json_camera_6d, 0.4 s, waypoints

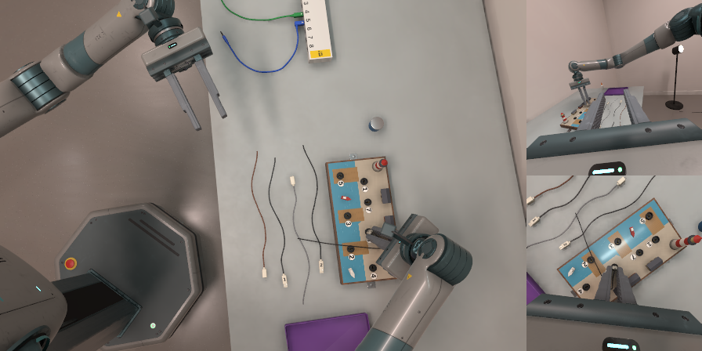R 266 141 954, -19 -2 98, 62 -77 11, 12. L -107 -114 792, 45 89 -4, -89 45 -2, 45. Camera 1010, 0 -14 -99
{"right": {"position": [0.266, 0.141, 0.954], "rotation": [-0.757, -0.633, -0.159, 0.624, -0.774, 0.107], "gripper": 0.012}, "left": {"position": [-0.107, -0.114, 0.792], "rotation": [-0.001, -0.040, -0.999, -0.895, 0.446, -0.017], "gripper": 0.045}}

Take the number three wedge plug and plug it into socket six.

{"right": {"position": [0.266, 0.142, 0.952], "rotation": [-0.757, -0.633, -0.160, 0.624, -0.774, 0.108], "gripper": 0.030}, "left": {"position": [-0.107, -0.113, 0.792], "rotation": [-0.001, -0.040, -0.999, -0.895, 0.446, -0.017], "gripper": 0.045}}
